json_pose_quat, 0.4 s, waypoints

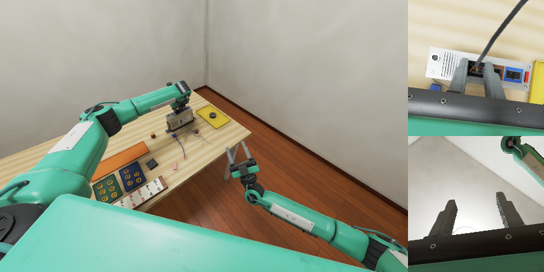R 503 -41 218, 64 51 57, -25 84 -48, 60. L 790 334 147, 32 39 -86, 77 -64 0, 24. Camera 131 16 685, 65 14 -75, 21 -98 0
{"right": {"position": [0.503, -0.041, 0.218], "rotation": [0.887, -0.280, 0.367, 0.025], "gripper": 0.060}, "left": {"position": [0.790, 0.334, 0.147], "rotation": [0.113, -0.873, -0.410, -0.238], "gripper": 0.024}}

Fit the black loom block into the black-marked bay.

{"left": {"position": [0.790, 0.334, 0.134], "rotation": [0.112, -0.873, -0.410, -0.237], "gripper": 0.000}}
